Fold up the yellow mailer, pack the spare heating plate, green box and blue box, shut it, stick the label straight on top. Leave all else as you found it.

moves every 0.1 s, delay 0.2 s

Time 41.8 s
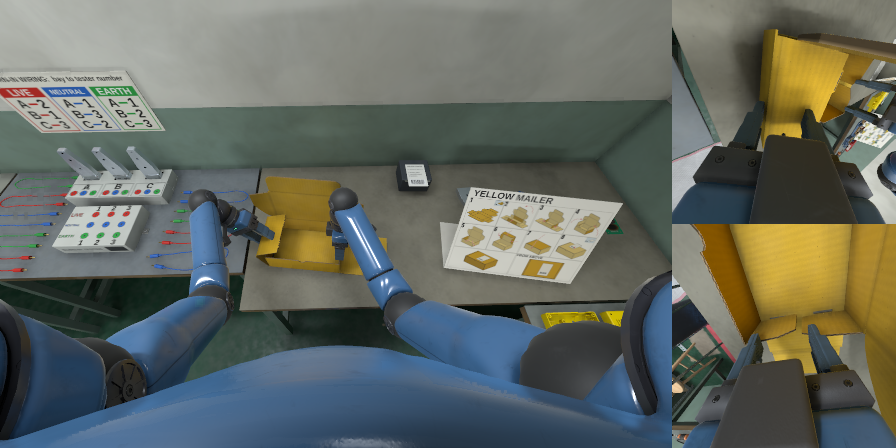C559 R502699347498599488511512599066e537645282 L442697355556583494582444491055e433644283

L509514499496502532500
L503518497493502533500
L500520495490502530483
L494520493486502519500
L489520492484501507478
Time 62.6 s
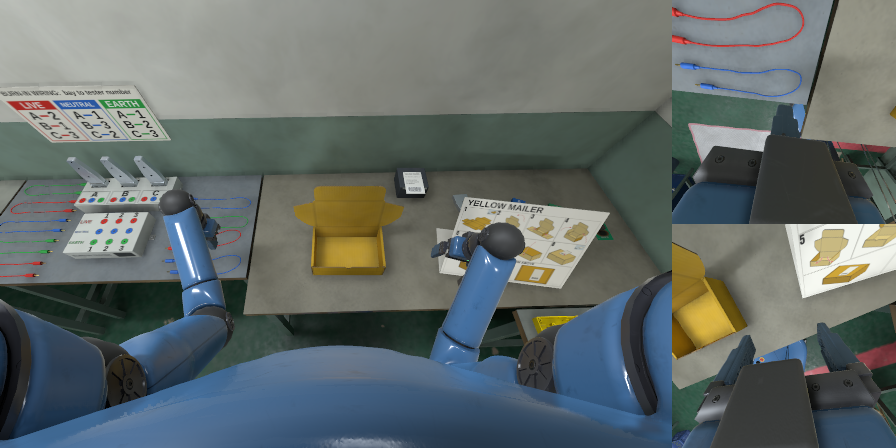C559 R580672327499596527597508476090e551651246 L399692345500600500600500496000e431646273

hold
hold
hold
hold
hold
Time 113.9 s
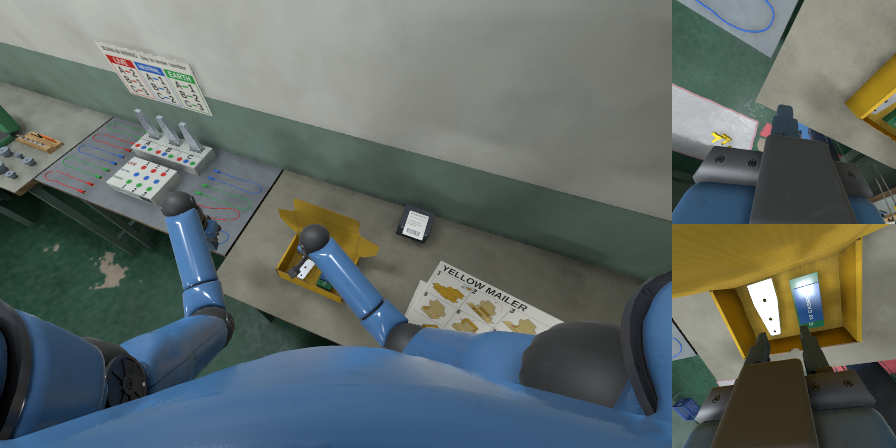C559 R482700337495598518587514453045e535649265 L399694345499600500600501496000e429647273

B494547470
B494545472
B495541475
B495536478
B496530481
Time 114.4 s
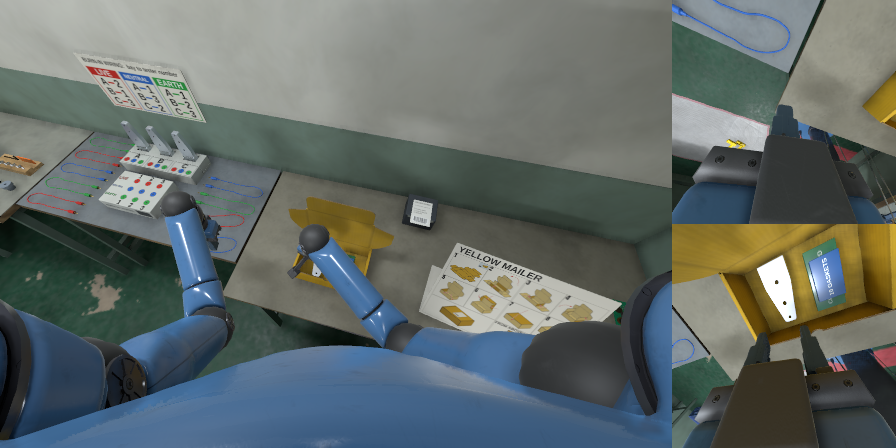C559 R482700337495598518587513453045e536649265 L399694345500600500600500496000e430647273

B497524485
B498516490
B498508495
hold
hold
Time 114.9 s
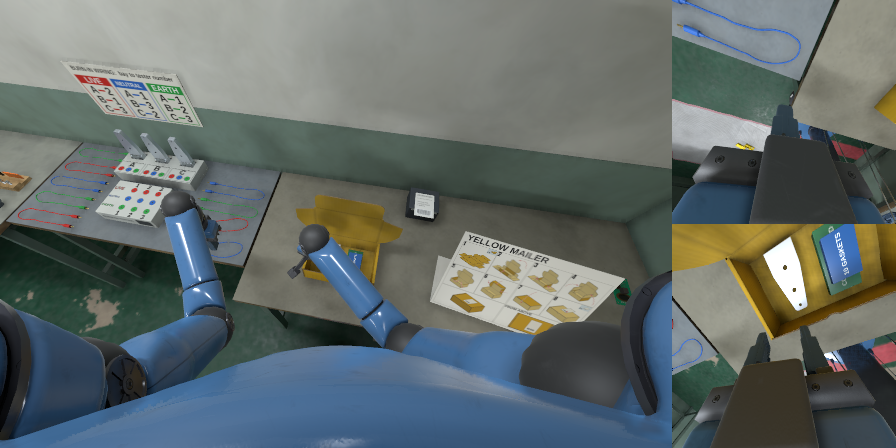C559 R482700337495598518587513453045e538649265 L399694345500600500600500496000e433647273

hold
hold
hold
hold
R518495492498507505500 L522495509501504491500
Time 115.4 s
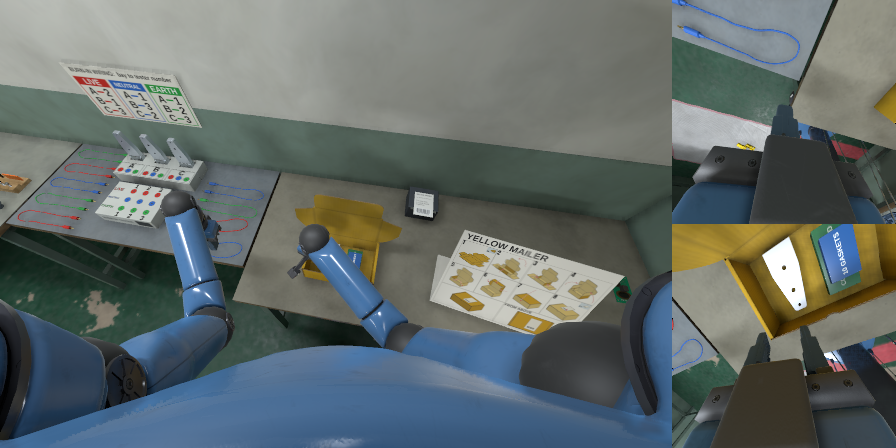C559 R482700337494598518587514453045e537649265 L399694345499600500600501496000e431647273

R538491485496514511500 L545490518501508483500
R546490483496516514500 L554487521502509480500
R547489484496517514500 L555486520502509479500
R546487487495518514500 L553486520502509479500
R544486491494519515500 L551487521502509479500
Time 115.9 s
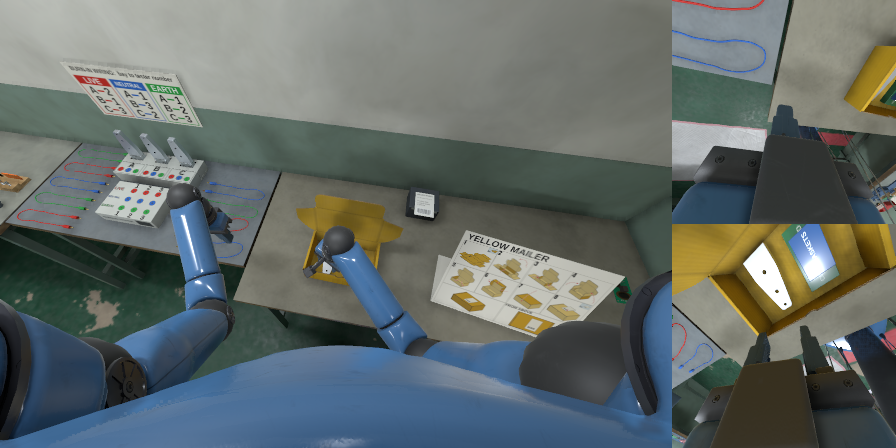C559 R497697331482597516574524437045e550652252 L417690352523597501596477485000e431645279

R542484496494520516500 L551487521501509478500
R542482501494522516500 L551486521501509478500
R540480508494522517500 L550485520502509479500
R537480513493521518500 L547486518502508481500
R532479519491517520500 L530491511501505488500
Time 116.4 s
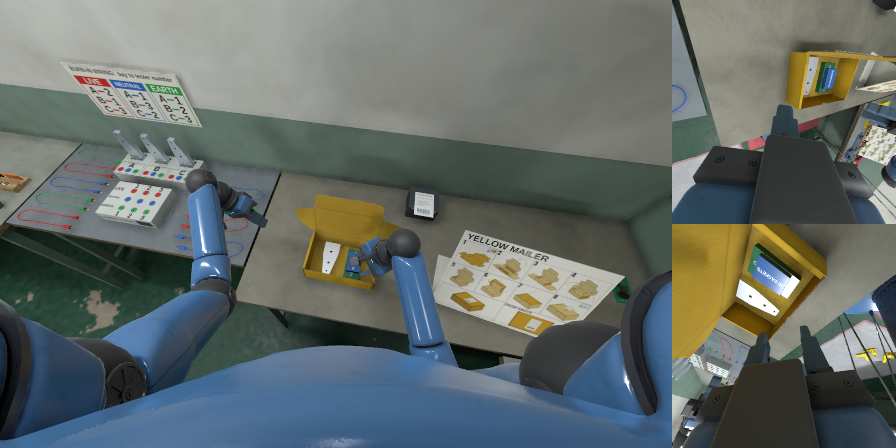C559 R521688328460590516536532412045e553652241 L445683364559581496576443469000e433639290

R527478522489512521500 L512496505501501495500
R522476527489510522500 L502499502501500498500
R519475531489510523500
R516474536488509523500
R513474540489509522500
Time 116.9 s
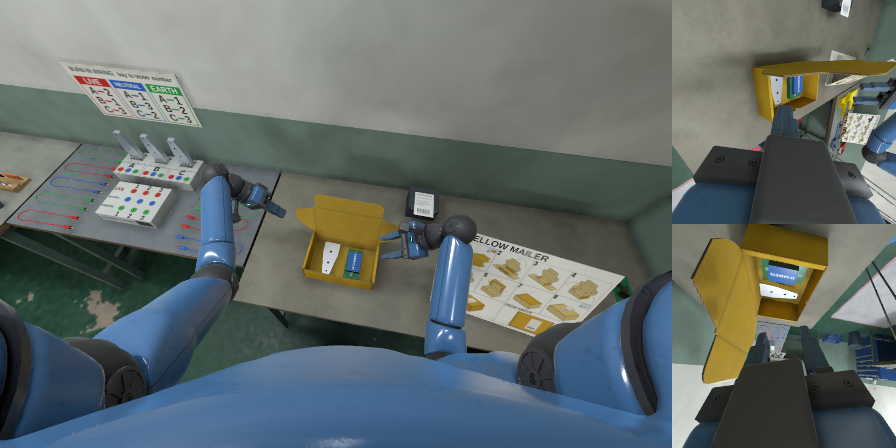C559 R536676340431571516499521402045e556652259 L455680368570571493565433463000e433637294

R510475542490509520500
R507477540491508518500
R504485526494505511500
R501494510498502504500
R499498501500501501500 L500499499
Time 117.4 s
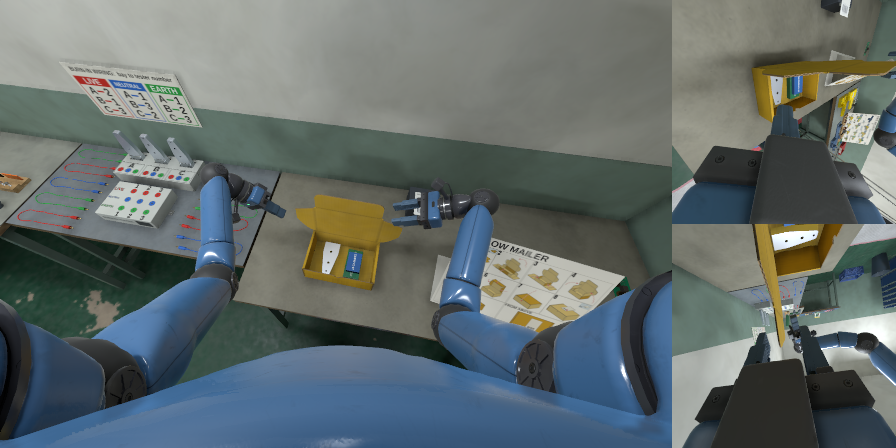C559 R542662361412544517480497402045e564646278 L455680368570571493565433464000e433637294

hold
hold
hold
hold
hold
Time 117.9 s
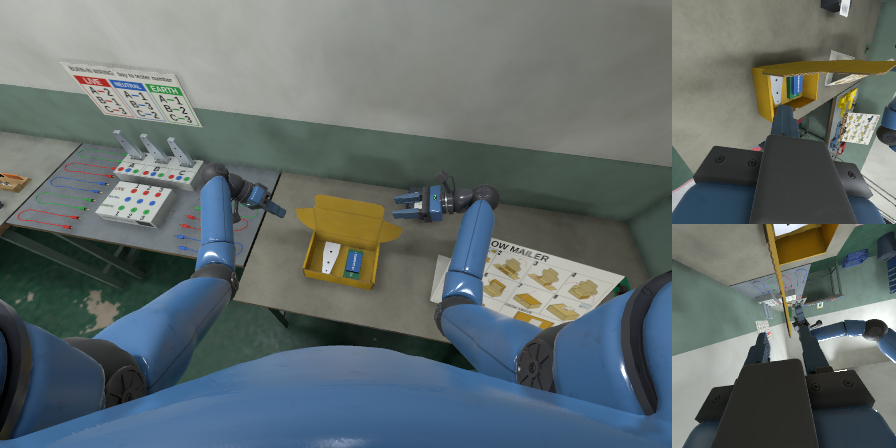C559 R542662363411542517479496402045e565646279 L456680368570571493565433463000e433637294

L500500500
L500500500
hold
hold
hold
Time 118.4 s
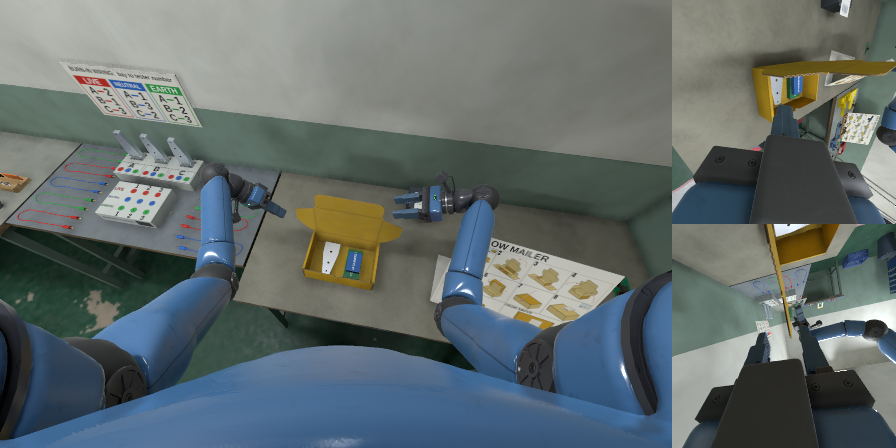C559 R542662363411542517479496402045e565646279 L456680368570571493565433464000e433637294

R486507499501500500500
R473514499502500500464
R472513501
R478509503501500499460
R488505502501500500460
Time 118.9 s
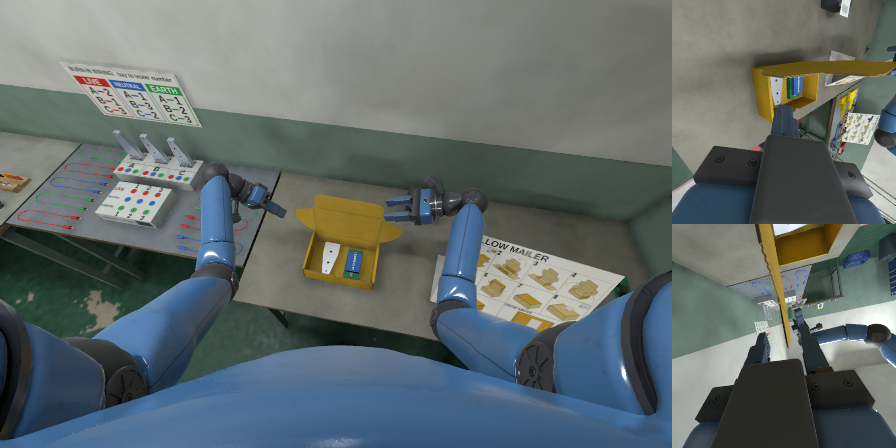C559 R533666363411542518479497402042e561647276 L456680368570571493565433464000e433637294

R497502501500500500472
R501500500
hold
hold
R500500499502500500500
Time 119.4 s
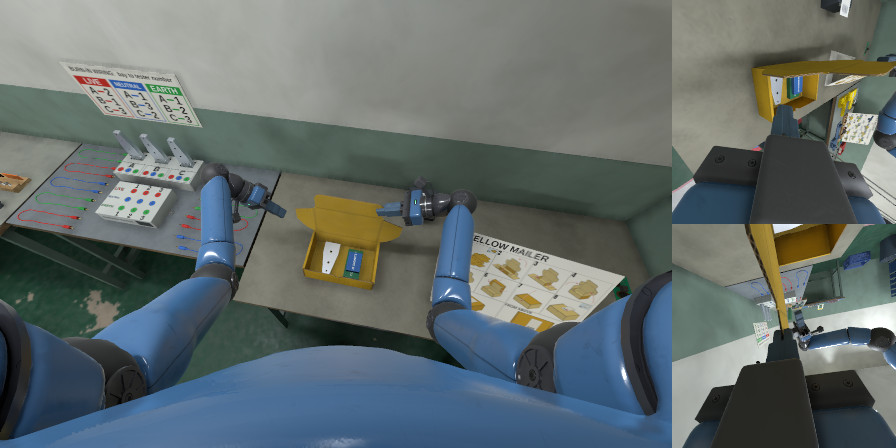C559 R530668363411542518479498402002e560648276 L456680368570571493565433464000e433637294

R500500496511500498500
R499501492522501495500
R498502490530501494500
R498504489533500493500
R498505490535500492500
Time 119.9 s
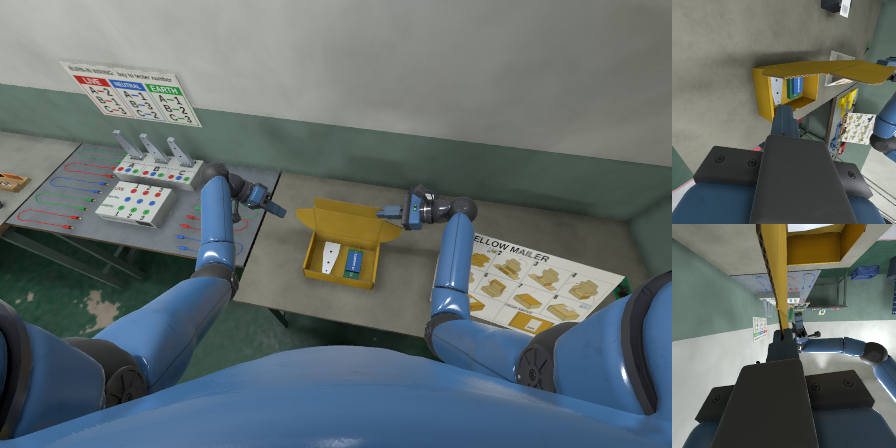C559 R530668360414541530480526406002e558650266 L456680368570571493565433464000e433637294

R498507491537500492500
R499509493537501492500
R499510494537501492500
R499511495536501492500
R499512496536501492500
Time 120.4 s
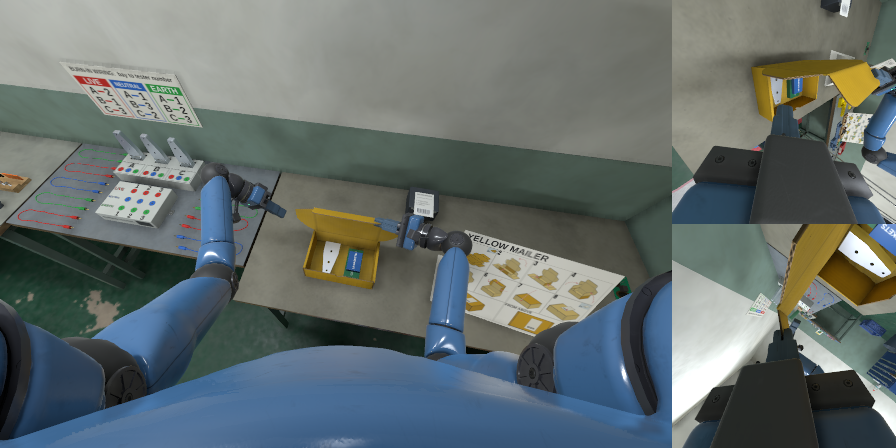C559 R529672355418524552488582444002e552652249 L456680368570571493565433463000e433637294

R499512498536501492500
R499513499536501492500
R499512501535501492500
R500512502533501492500
R500511504530501493500
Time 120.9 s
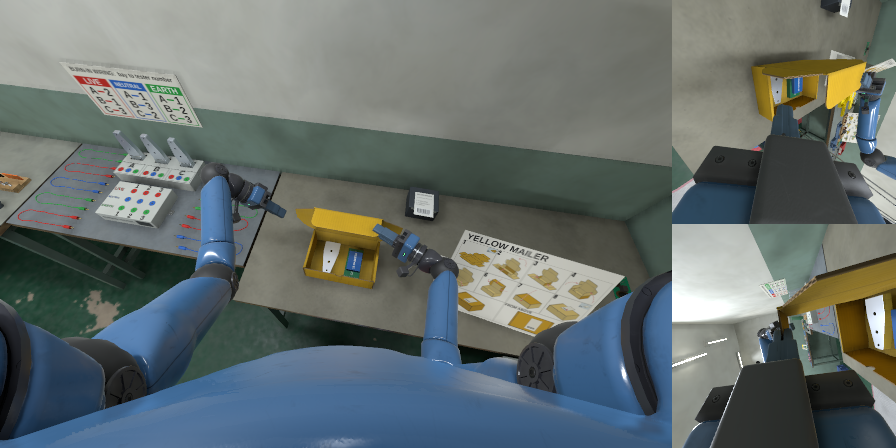C559 R528678354420496560501600508002e552652247 L456680368570571493565433463000e433637294

R500509504527501494500
R500508504524501494500
R500506504518501496540
R500501502500501500540
R499495498481501503540
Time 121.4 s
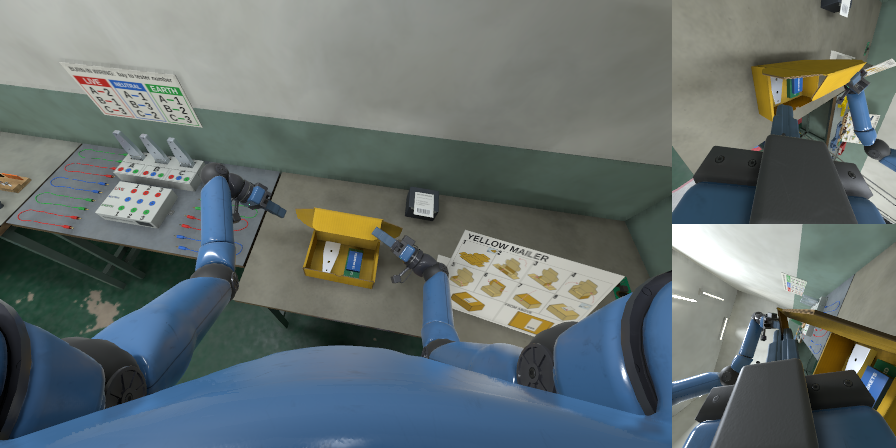C559 R529682355419476553511584554002e556651261 L456680368570571493565433463000e433637294

R498492496472500506540
R499490496470500507527
R499490497471501506500
R500491499475501505508
R500495500486500504500
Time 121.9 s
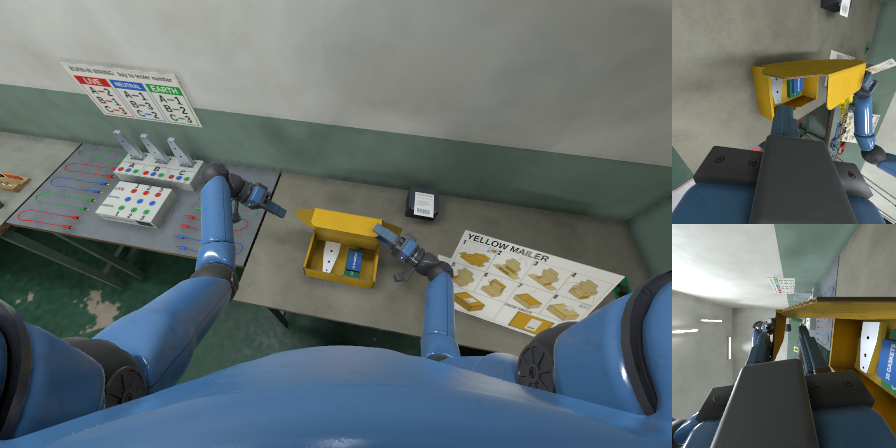C559 R528678354420496560503599511046e552652248 L456680368570571493565433463000e433637294

R504498498
R518500488
R533499478501499498500
R534499482504494488500
R529499492508489478490
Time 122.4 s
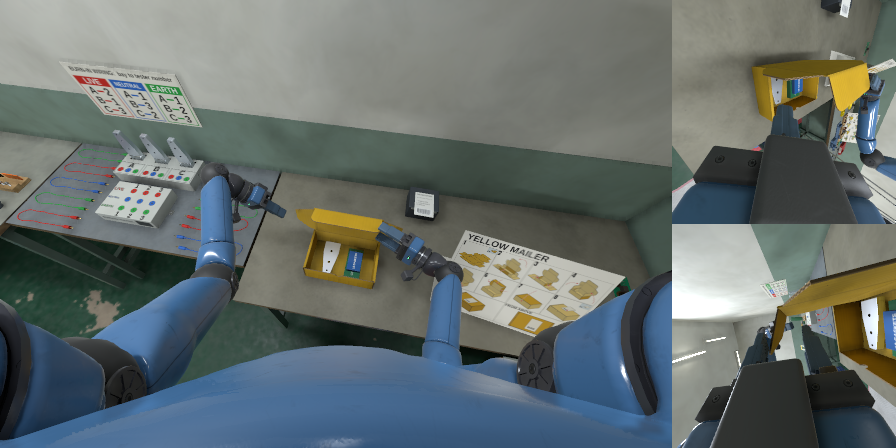C559 R536677348420502560501600498050e551652244 L456680368570571493565433464000e433637294

R527499500510486473500
R526500503510485471500
R525500505511485470500
R523500505511485471500 L500500501501502500540
R519500506510485471500 L501498505508512501500
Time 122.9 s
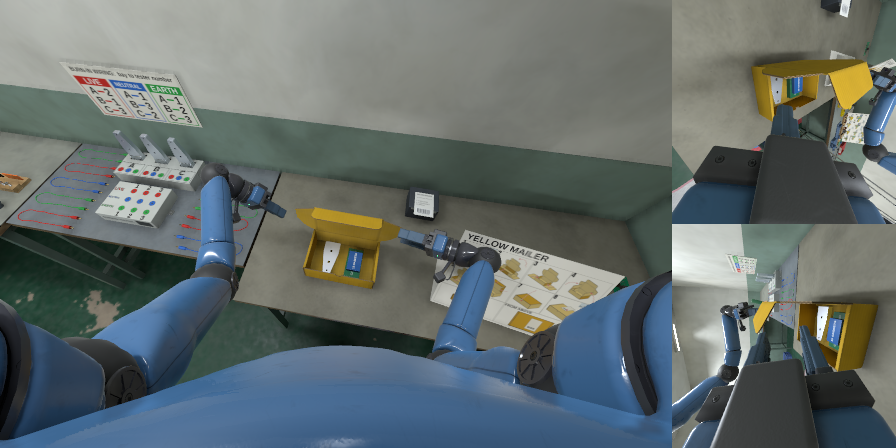C559 R551677347416533543545587521040e557652255 L456680368570571493565433464000e433637294

R515501507510484471500 L503497510516522503500
R509503507511481474500 L504497513520527503500
R505504506512478478500 L504498513520528503500
R502503506513476480500 L505499511520527504500
R500503506512475482500 L505500509521527503500
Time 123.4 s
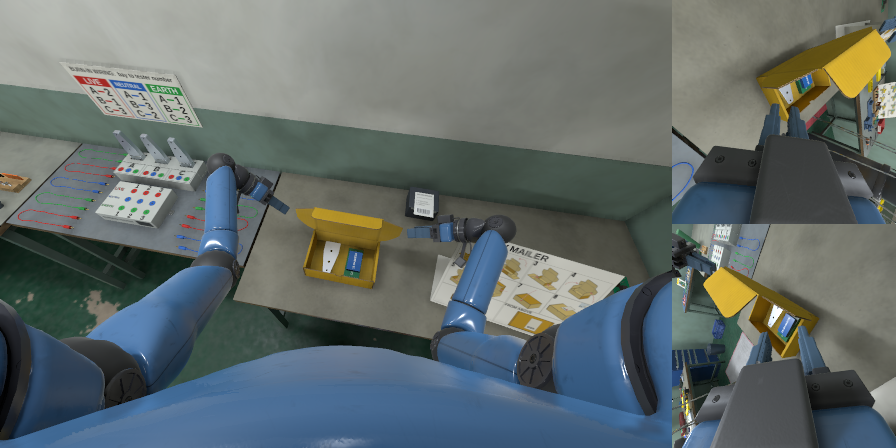C559 R558678351429565527566549557040e562650265 L457679373563577488545451425029e434631302

R498503506512474482500 L506502506521528503500
R497503506512474482500 L506502504520527503500
R495504507512475482500 L507503502520527503500
R495504508511477484500 L507504501518525503500
R497502505507485490500 L505502501511516501500
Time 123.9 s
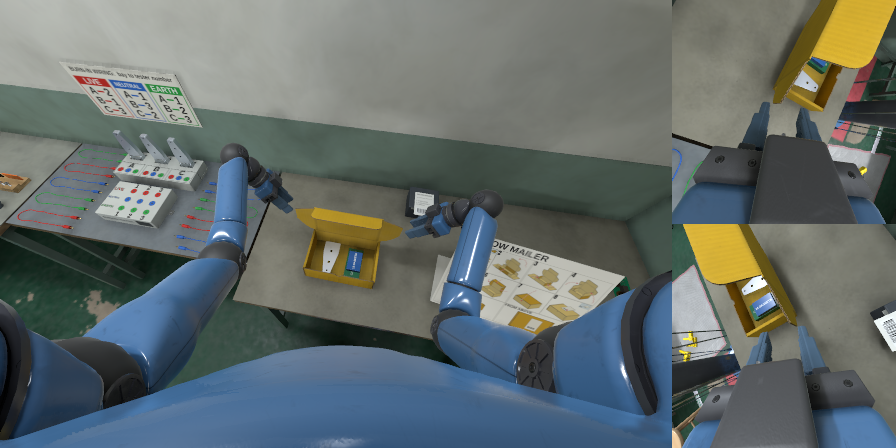C559 R557680355445583513540512591040e562648273 L460680376552585489500488401040e438630303

R499500502503495496500 L502501501505506500500
R499500500501499499500 L500500500
hold
hold
hold
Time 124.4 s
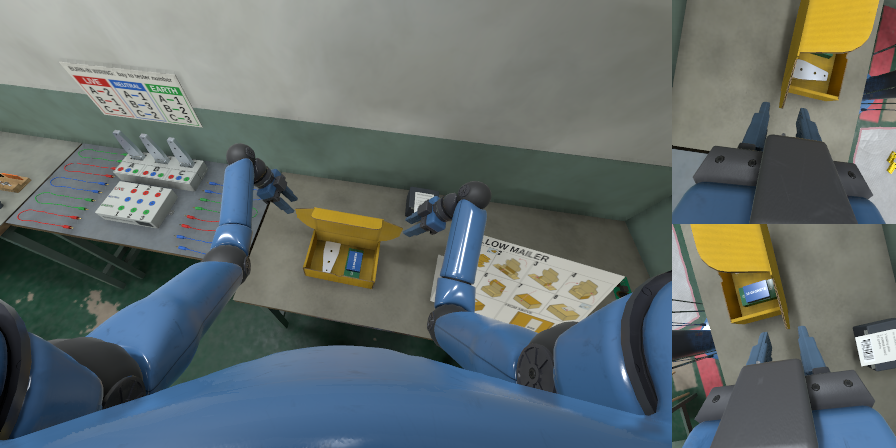C559 R556681356452587512527502596040e561648275 L462681377549587491485498401040e440631302

R492512502502500500500 L506512498502499500500
R485524505504500499469 L512524495503498499469
R485525503502503499500 L513525493502495499500
R488518500501506500460 L510518495501493500460
R493510498501505500500 L505510497501495500500
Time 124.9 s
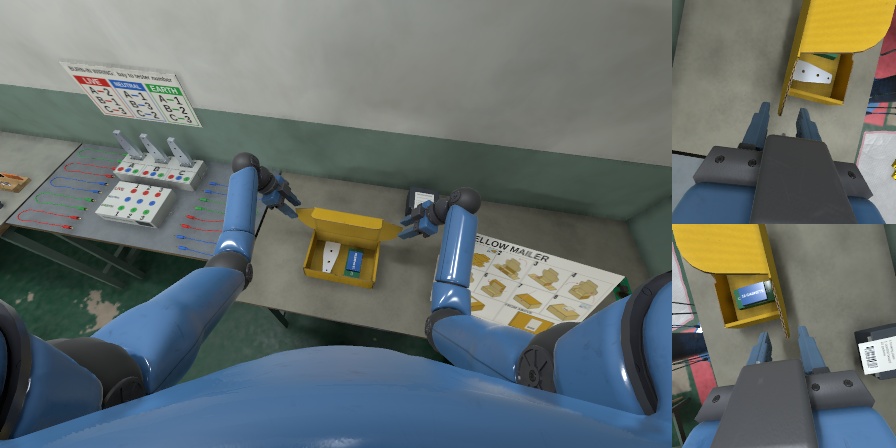C559 R551689358453587515529499596040e559649272 L466689375550586496489501401040e441635298

hold
hold
hold
hold
R500500499500502500500 L500499499499498500500
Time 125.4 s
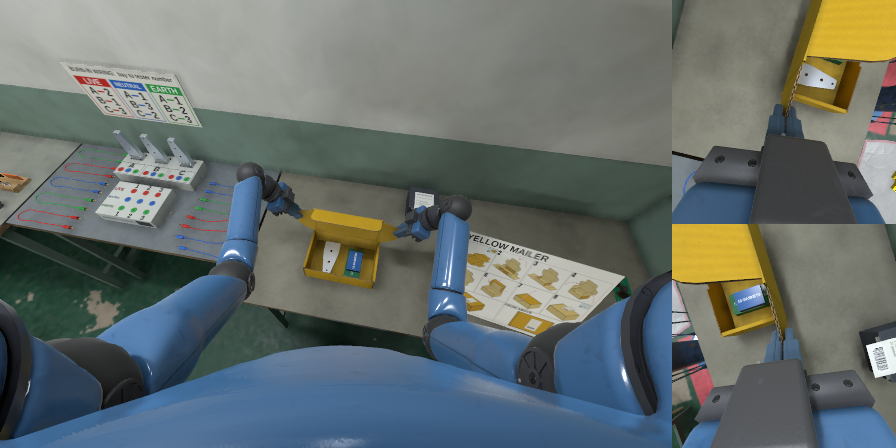C559 R549691357453587518533498594006e557650269 L467691374550586499494502400005e442637295

R499500496500509501500 L500500495499491500500
R497500492500517501500 L500500491500483500500
R494500489500525500500 L502500487500475500500
R491500487500530500500 L504500484499470500500
R488500487500534500500 L507500483499467499500
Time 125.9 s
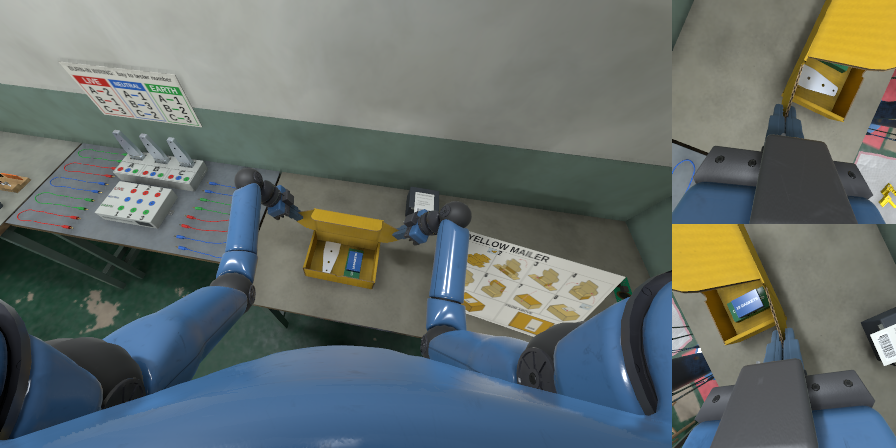C559 R548691354458586529555499584006e555651260 L467691371549586511518502402005e442643285

R486500488500536501500 L510500484500465499500
R484500491500536501500 L512500486500464499500
R483500493501536501500 L514500487500463499500
R482500496501537501500 L515500489500463499500
R482501497501536501500 L516500491501464499500
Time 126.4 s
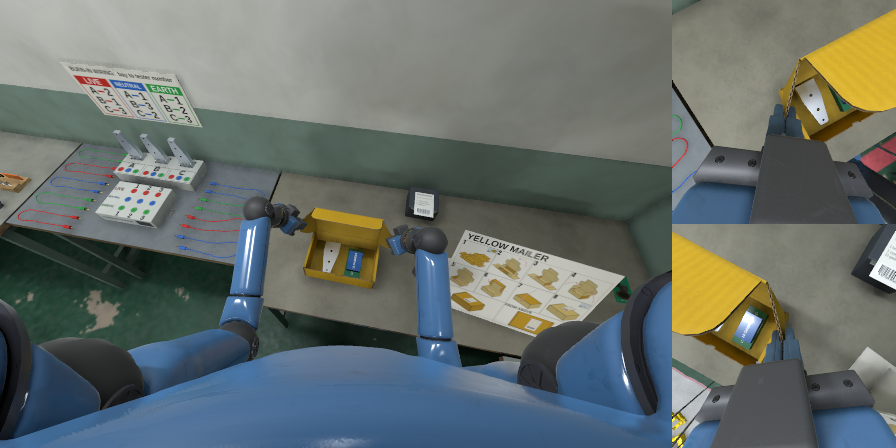C559 R541692349485586548595499532005e552652242 L471691364533586538575501434005e446651262

R483503496505533501500 L515502490505467497500
R484506494510530500500 L513506488510470495500
R487512488518522499500 L508512484517478494500
R490516484524513498500 L503518481522486493500
R493517484523506498500 L500518483521493493500
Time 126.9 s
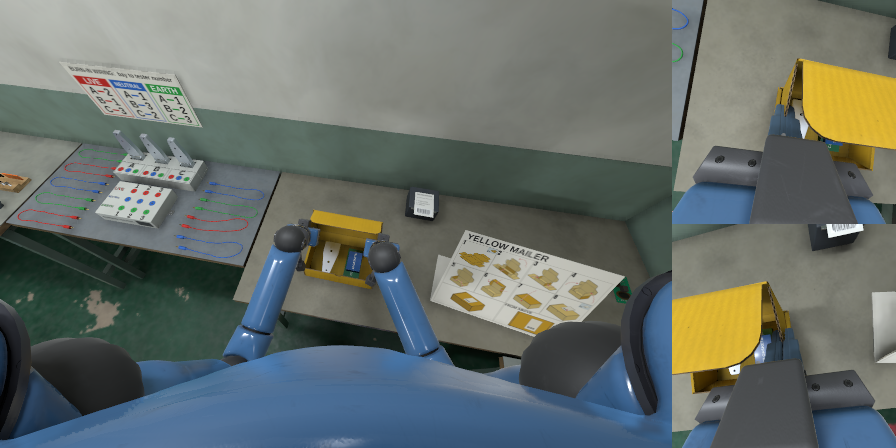C559 R533694346517577562596501474005e557652237 L478693357509576564599499486002e445652244

R495515489518502498500 L499516489517498495500
R497514493515500497500 L499515493514500497500
R498513493514500497500 L498514493513500497500
R498512494512500498500 L499513494511500498500
R499510495509499498500 L500511495508501499500
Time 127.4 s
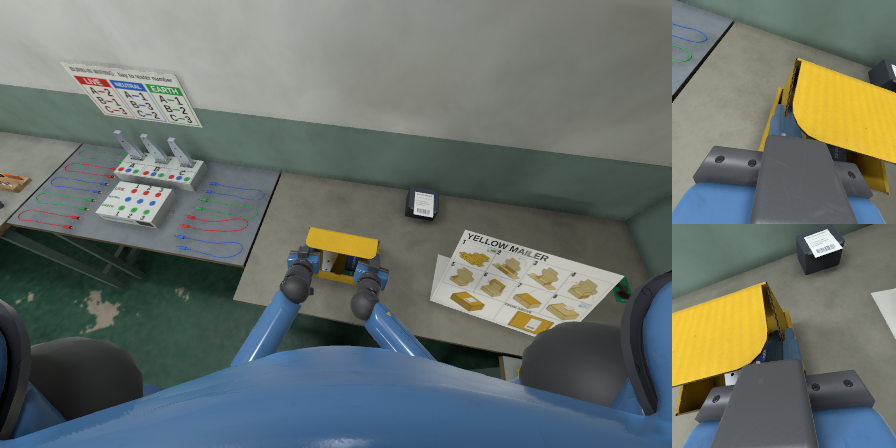C559 R530701339524548584595506470005e566650232 L477701350511547588599494491002e437651230

R499508496508499498500 L500509496506501499500
R501509497507500499500 L500509496506500499500
R502509497506500499500 L500509497506500499500
R501509497506500498500 L500509497506501499500
R501509497507500498500 L499510497506501500500
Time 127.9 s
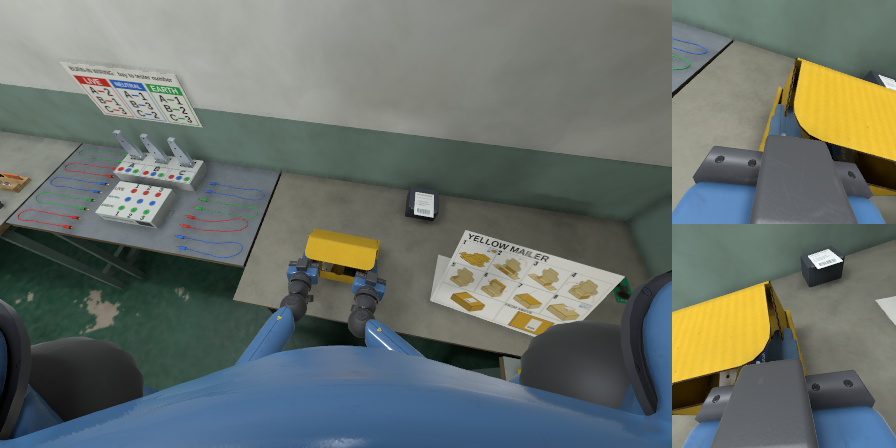C559 R530706337524533592596507473002e567650234 L476705348513531594599493489002e437651229

R502510497507500498500 L499511497506501500500
R501509497507500498500 L499511497506502500500
R501506498504500499500 L500507498503502500500
R501503499
hold
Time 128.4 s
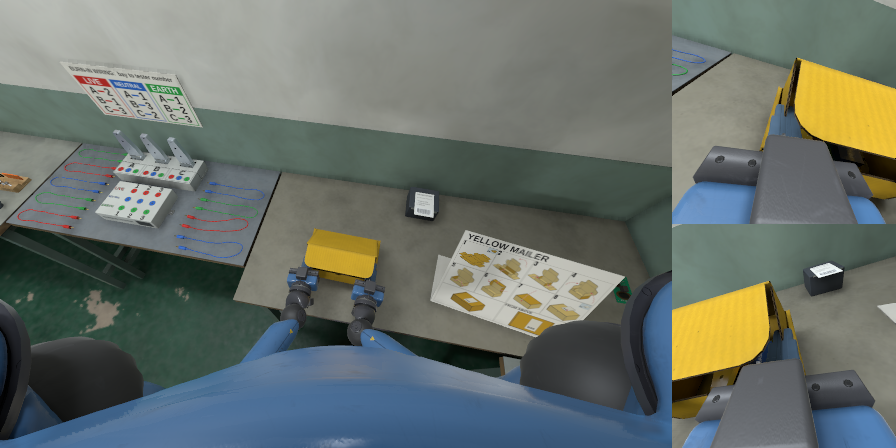C559 R530709336524519595596506475002e565651237 L476709347515518597599493486002e439651232

hold
R500500500500500500500
hold
hold
hold
R501500500500500500516
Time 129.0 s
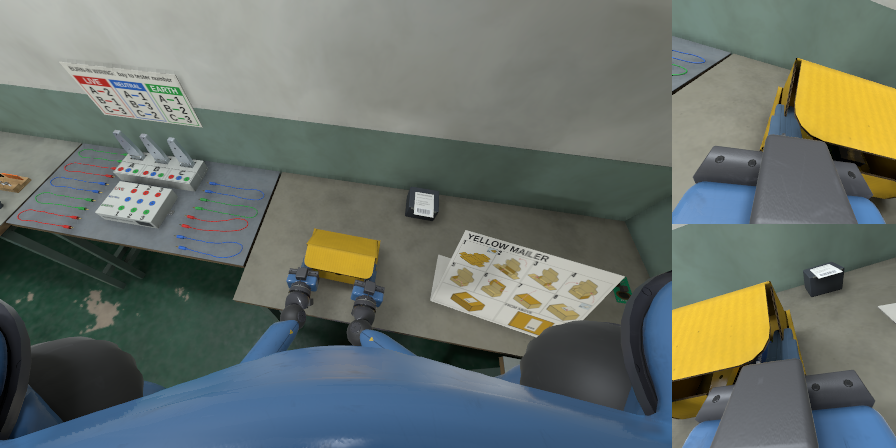C559 R530709336524519595597506475002e564651237 L476709347515518597599493486002e439651232

hold
hold
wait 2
R500500500
R500498494497500500500 L501502499
R499494478490498500500
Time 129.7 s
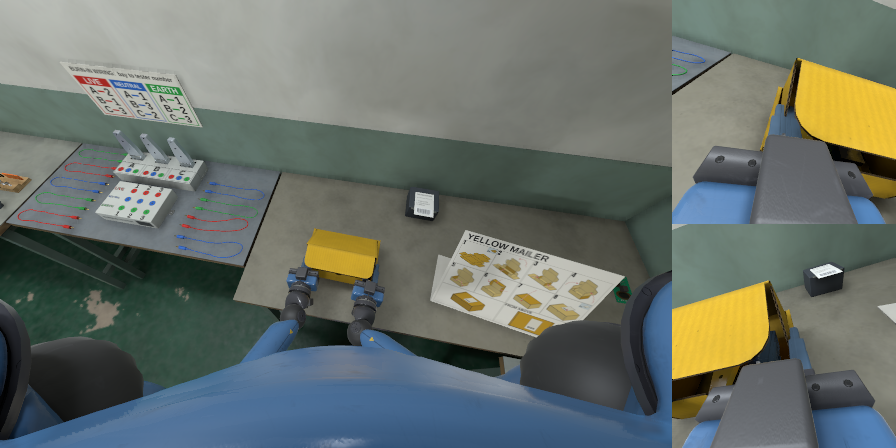C559 R530709336524519595597506475018e564651237 L476709347515519597599493486002e439651232

R500493465482495499500
R503500463473493499500
R506504470468492500500
R509499482472491502500
R510493492477491503482
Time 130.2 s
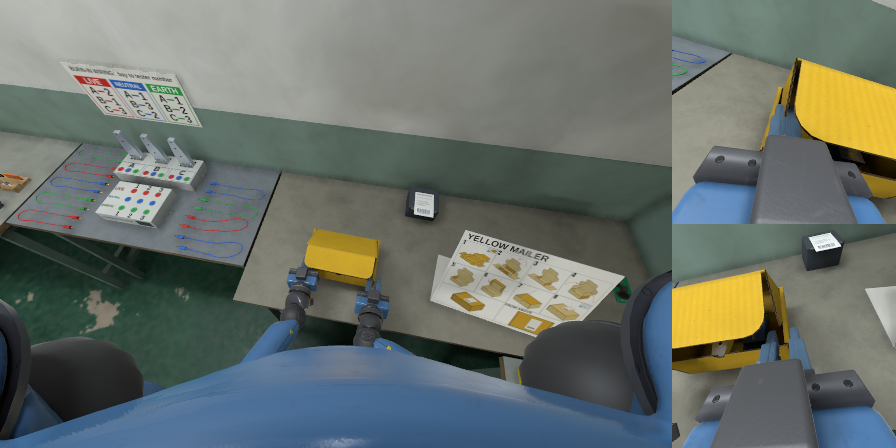C559 R531709320516554583599497483018e580646227 L476709347515518597599493486002e438651232

R512486504484492505500
R513479516491492506500
R515475523495493506500
R516473527495493507500
R516472530495492509500
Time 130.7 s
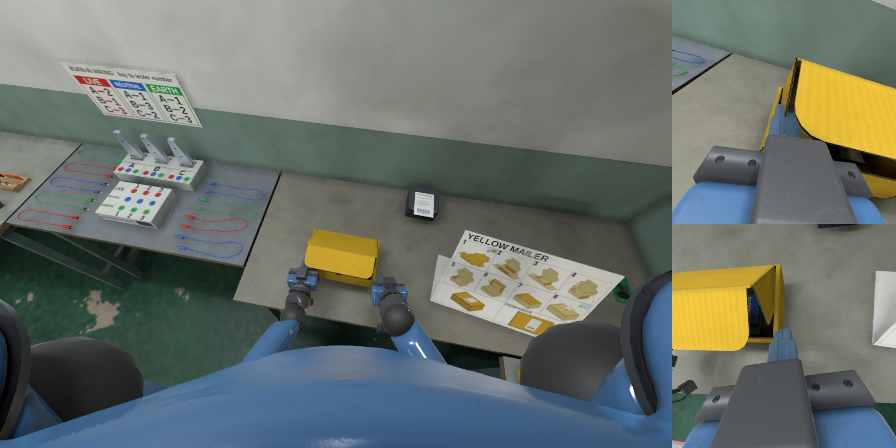C559 R538700324499575566600503498000e566644211 L476709347515518597599493486002e439651232

R508474532492492512500
R495479535487492516500
R479488533482494521500
R465498528478498524500
R456505523475500524500
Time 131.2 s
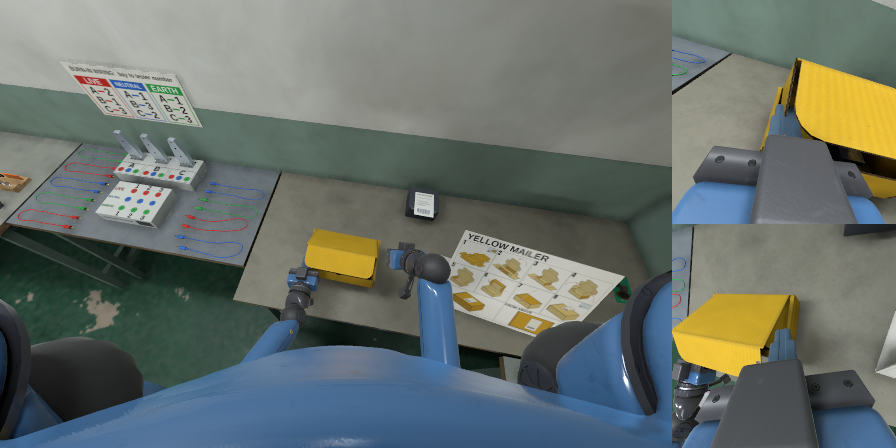C559 R537688341469582549595531508000e552651234 L476709347515518597599493486002e439651232

R450509520475501524500
R454513513479501521500
R465516503484501515500 L501502500499500501516
R478514497490501509500
R490508497496500504500
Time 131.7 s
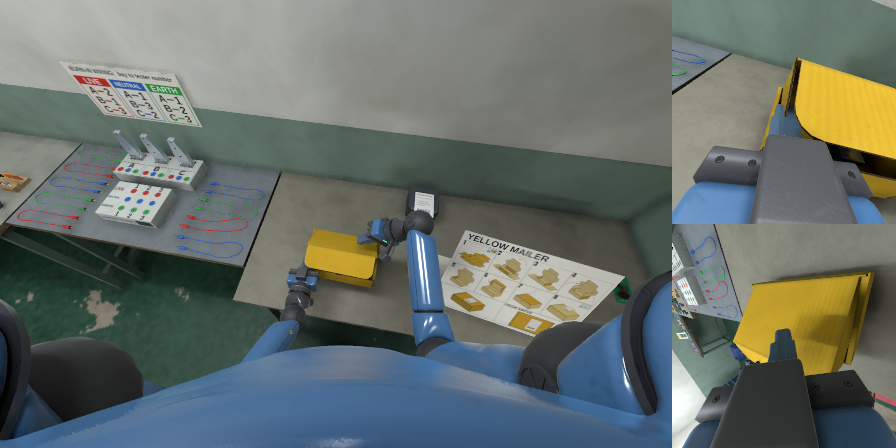C559 R514693350437576517575565487000e552652260 L476709347515518597599493486002e439651232

R497503499499500502500 L500498491497502502500
L498493478493503504500
L496488469491504505482
L498488471492504505500
L501492477492503504500
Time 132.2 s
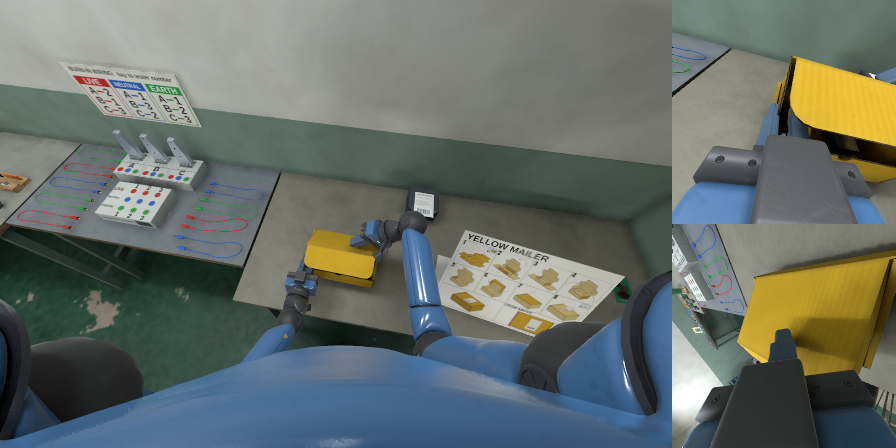C559 R511695350434574514572567485000e552651261 L475707339517528595598496483018e433649222

L503495480492502504500
L503496481492502504500
L503496481492502504500
L506494483490503505500
L510492486487503505500
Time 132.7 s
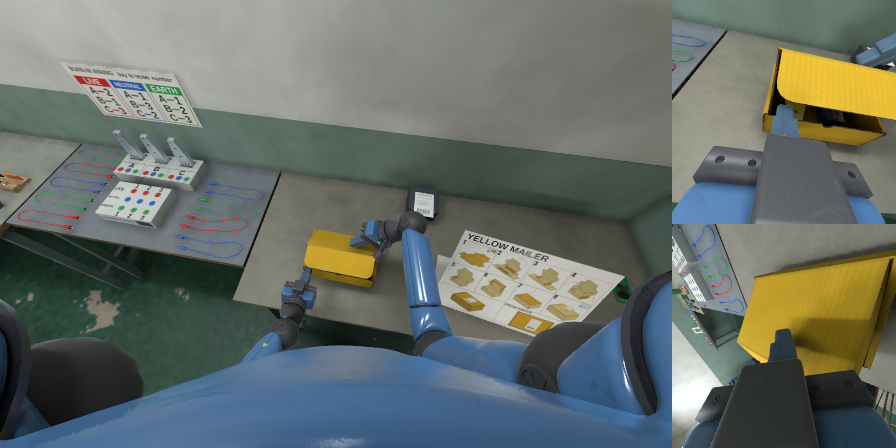C559 R511695350434574514572567485000e552651261 L476703327519543588598501479000e425645215

L513491487485504505500
L515491487485504505500
L521488494482504506500
L531482504477505506500
L537477510475506506500
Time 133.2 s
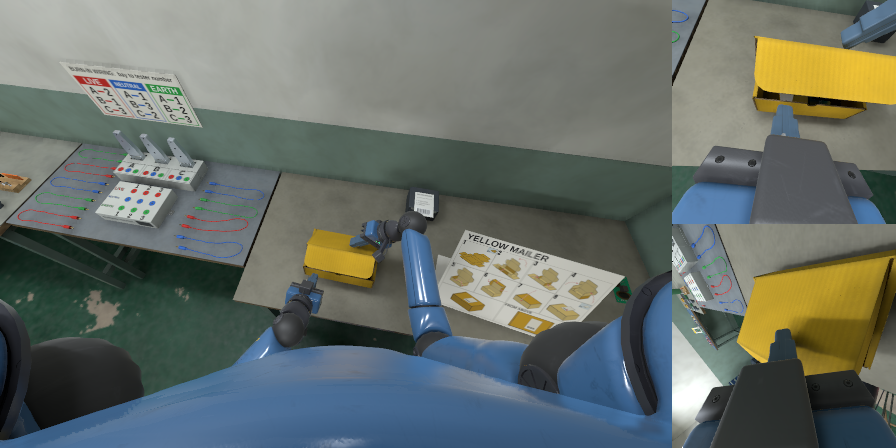C559 R512695350434574514572567485000e552651262 L484698321518567572596504472000e423646218

L538476512475506506500
L528482510481505505500
L513491505490502503500
L503497501
hold
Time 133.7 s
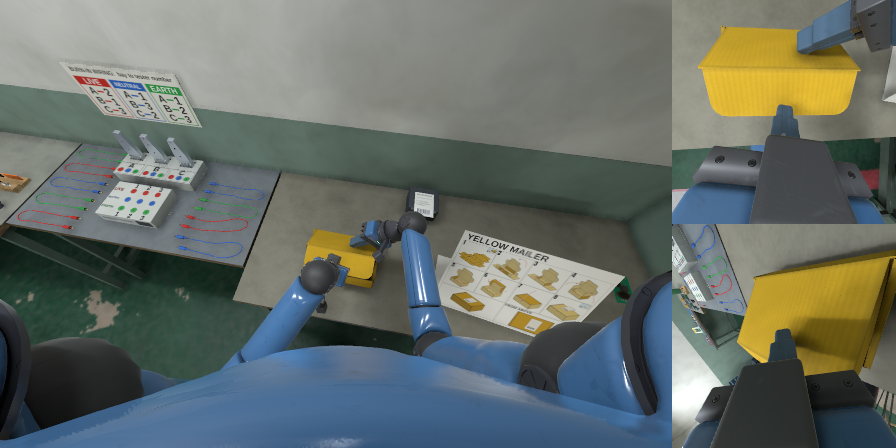C559 R511695349434574514572567484000e551651261 L499688325517590541593500462000e440652239

hold
L499500501500500500500
hold
hold
R499501499 L500508500
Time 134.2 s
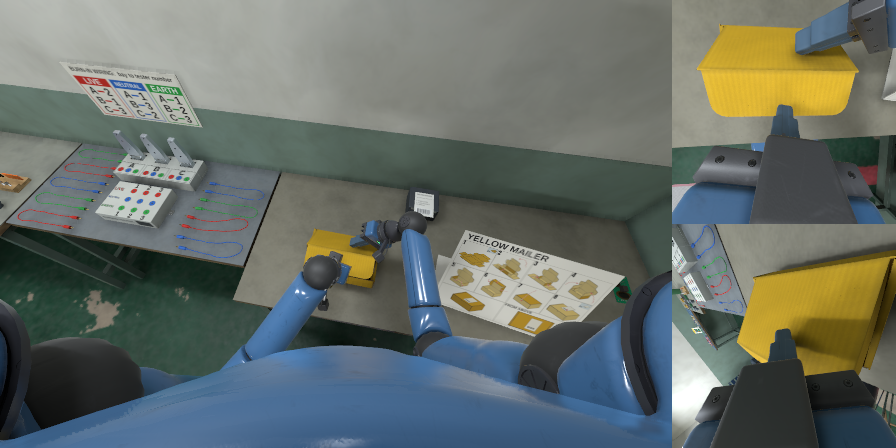C559 R512695350434574514572567485000e552651261 L500688325516590541593500463000e441652240

R499502498 L500520500
R499503497 L500527501
R499504497 L500528504499500500500
R499504497 L501526507498500501500
R499503498 L502522510498500501500
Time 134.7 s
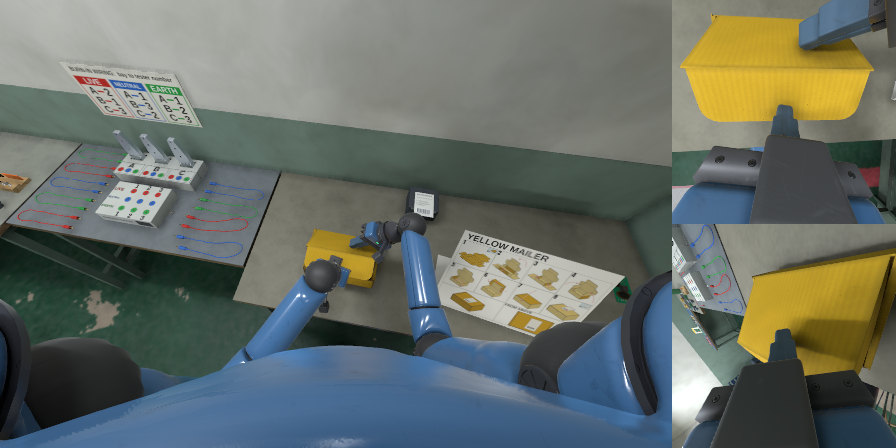C559 R511696349434574514572567485000e552652261 L500699326516590540593500463000e441652240

R499502498 L502518512497500501500
R499502498 L503516512496500501500
R499505496 L502516509497500501500
R499510493 L501517506
R498512492 L500513502
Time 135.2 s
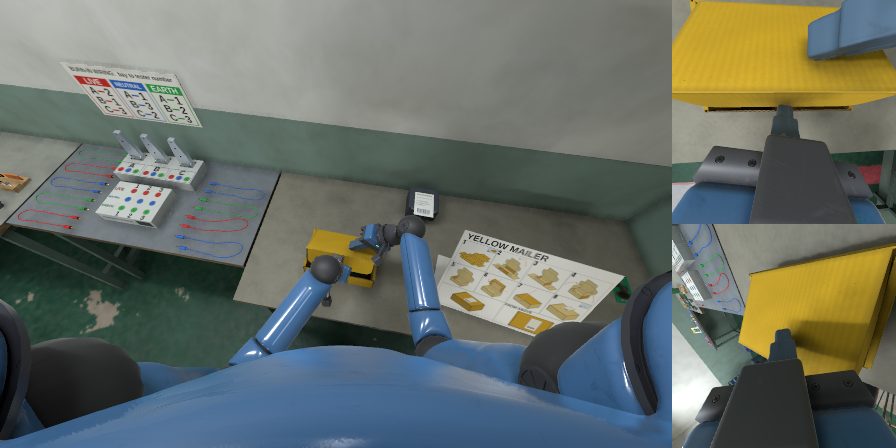C559 R511698347434574514572567485000e552652259 L501709331514593535593500463000e446652246

R498513492 L500506498
R498514492 L499501495
R498514492 L499499493
R499510494 L499499495
hold
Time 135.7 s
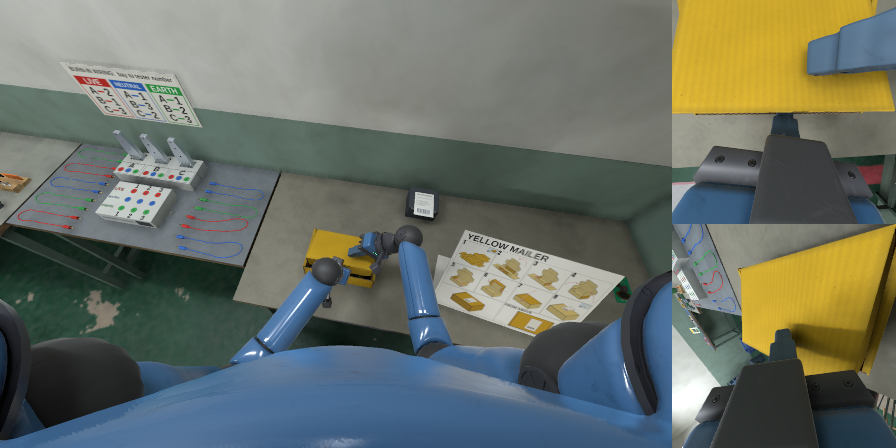C559 R510705344434574515572567485000e552652256 L500713330514593535593500463000e445652245

R500502498 L500499500
hold
hold
L489487486500498500500
R500502499 L476476473500496500500
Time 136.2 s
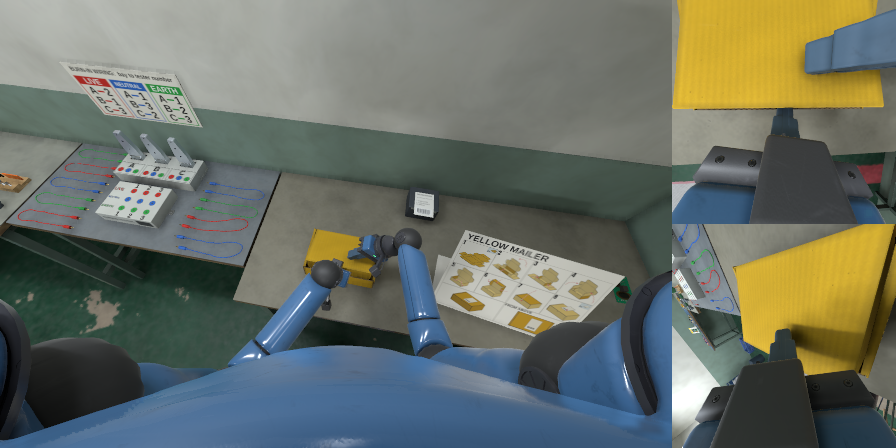C559 R510706343434574515572567485000e552652255 L500713329514593535593500463000e445652245

R500507497 L463474477501494500500
R500512496 L454474488501492500500
R500514496 L450474493500491500500
R500515496 L453476494499491501500
R500513497 L471485496499494501500
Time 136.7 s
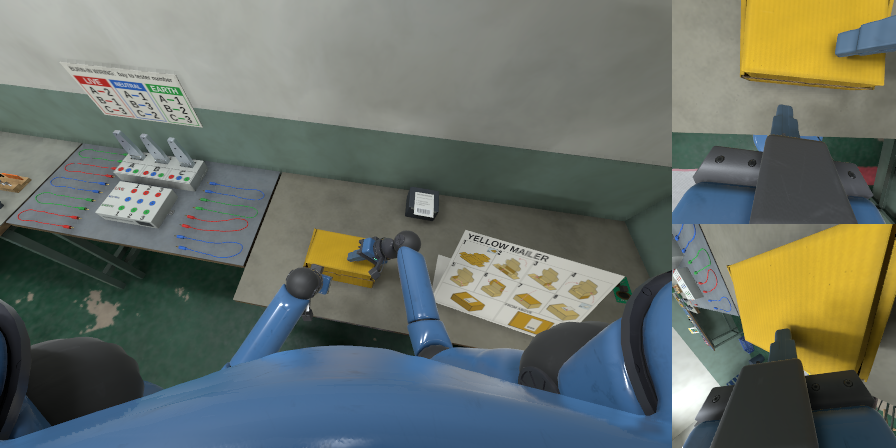C559 R510710342434574514572567485000e552652255 L480699320511592537597499474000e436651229

R500511498 L490495498500497501500
R500509499
R500507499
R500504499
hold
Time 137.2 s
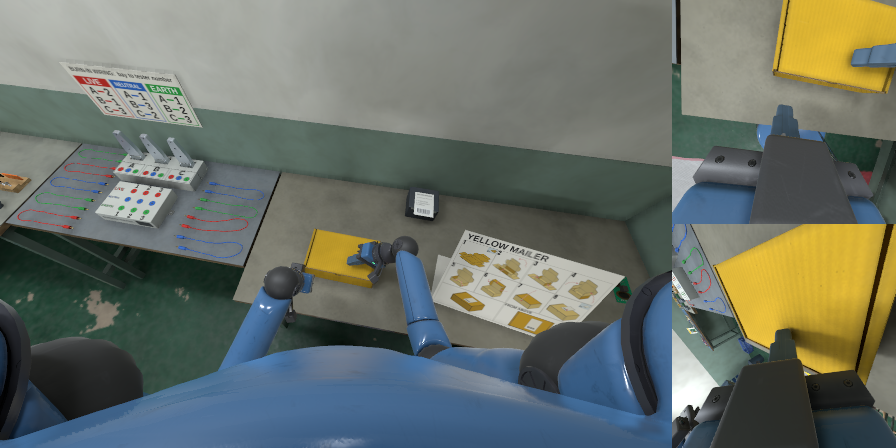C559 R510715341434574514572568485000e552652255 L473696319508593537598500480000e436650225

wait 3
L499499501
hold
hold
L500500500
hold
R501499499499499499530 L501501503499500499500
R508481501 L509506517495502494500
